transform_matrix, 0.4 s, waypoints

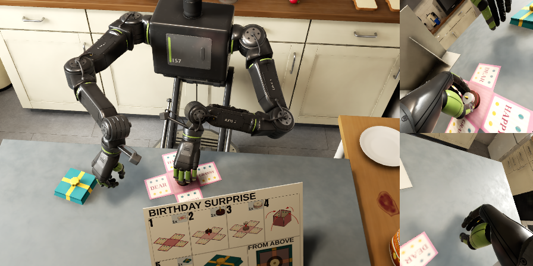R 596 -134 929, -30 17 -94, 72 -61 -34, 11, tips 15 34 124, 21 60 125, 4 60 125, -12 61 122, -27 63 109. L 504 53 875, 0 0 -100, -99 12 0, 25, tips 15 -27 125, 21 -67 125, 4 -68 126, -12 -61 122, -28 -63 110. Base. Camera 1290 237 2030, -64 -10 -76, -17 99 1
right matrix: 0.629 0.717 -0.302 0.596 0.775 -0.607 0.173 -0.134 -0.059 -0.343 -0.937 0.929; gripper: 0.011; thumb: 0.015 0.034 0.124; index: 0.021 0.060 0.125; middle: 0.004 0.060 0.125; ring: -0.012 0.061 0.122; little: -0.027 0.063 0.109
left matrix: -0.121 -0.993 0.000 0.504 -0.993 0.121 0.000 0.053 0.000 0.000 -1.000 0.875; gripper: 0.025; thumb: 0.015 -0.027 0.125; index: 0.021 -0.067 0.125; middle: 0.004 -0.068 0.126; ring: -0.012 -0.061 0.122; little: -0.028 -0.063 0.110
base: 0.000 0.000 0.000

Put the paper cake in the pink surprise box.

right matrix: 0.629 0.716 -0.302 0.596 0.775 -0.607 0.174 -0.134 -0.059 -0.343 -0.937 0.929
left gripper: 0.045; thumb: 0.015 -0.016 0.124; index: 0.021 -0.076 0.125; middle: 0.004 -0.076 0.126; ring: -0.012 -0.077 0.122; little: -0.028 -0.079 0.110
